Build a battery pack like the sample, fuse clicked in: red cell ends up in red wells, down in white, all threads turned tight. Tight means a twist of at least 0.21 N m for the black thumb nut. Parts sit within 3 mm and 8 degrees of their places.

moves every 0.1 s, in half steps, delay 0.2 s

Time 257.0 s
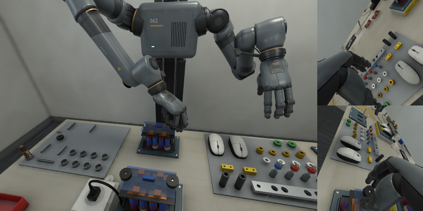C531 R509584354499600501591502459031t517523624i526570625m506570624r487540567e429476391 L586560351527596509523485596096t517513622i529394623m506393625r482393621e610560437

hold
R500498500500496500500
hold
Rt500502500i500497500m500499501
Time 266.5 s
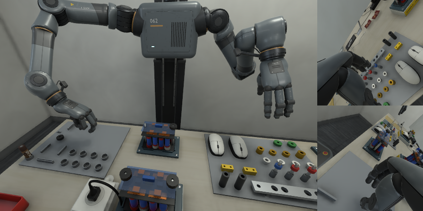C531 R416595364500600502600500493032t517523623i526571624m506571624r487540566e389492428 L586560351528596509523485596096t517513622i529394623m506393625r482393621e610560437

R404518508500450500500
R420516505499458502500
R441512502499470502500
R459510499500480500500
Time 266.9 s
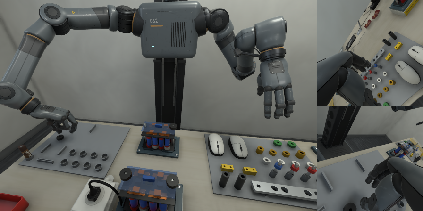C531 R394599366501600502595498531032t517523623i526571624m506571624r487540566e392500420 L586560351528596509523485596096t517513622i529394623m506393625r482393621e610560437

R479506499502490501500
R495502497501496503500
hold
hold
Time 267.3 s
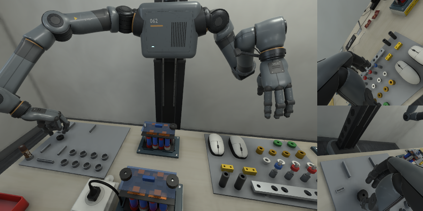C531 R388601366501600502592498540032t517523623i526571624m506571624r487540566e394504417 L586560351528596509523485596096t517513622i529394623m506393625r482393621e610560437

R503514499
R503530499498502499500
R500534500
R500528500
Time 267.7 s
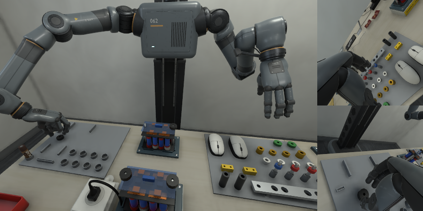C531 R388604366501600502592499540032t517523623i526571624m506571624r487540566e395507417 L586560351528596509523485596096t517513622i529394623m506393625r482393621e610560437

R500514500499500502500
R501504498
hold
hold
